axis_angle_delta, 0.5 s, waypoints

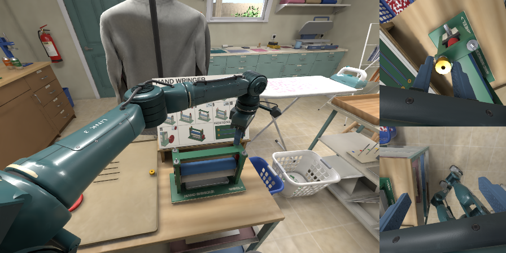R 337 -300 355, 0 0 -100, -69 -72 0, 110. L 569 17 212, 0 -1 -100, -97 24 0, 30. Base. Head 21 36. Camera 111 32 578, 75 29 -59, 36 -93 0

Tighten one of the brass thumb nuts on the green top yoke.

right position: 0.0 0.0 0.0
left position: 0.0 0.0 0.0; rotation: 0.01 -0.01 1.00 26.0; gripper: 0.0
base: 0.0 0.0 0.0
